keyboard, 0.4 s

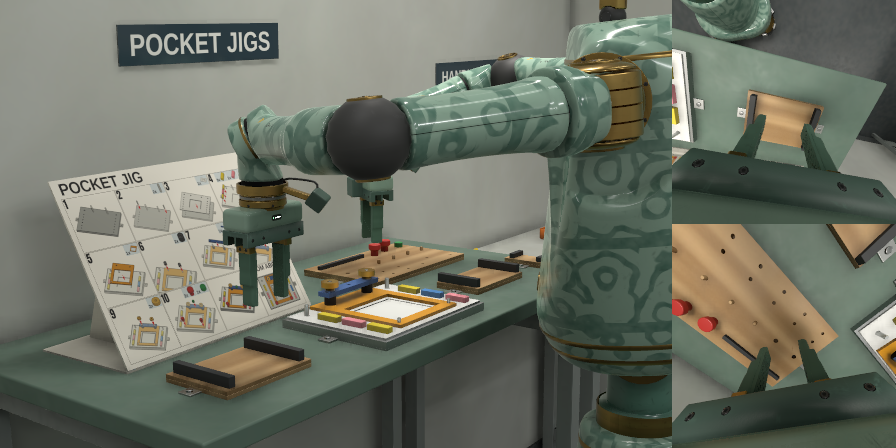R 62 394 1950, 0 100 2, 33 2 -94, 40. L -102 353 1356, 0 100 0, -63 0 -78, 50. Base. Camera 479, 0 19 98, 100 2 0

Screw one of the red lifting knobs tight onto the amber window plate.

R> d6 f6 w75 k1 q35 l1
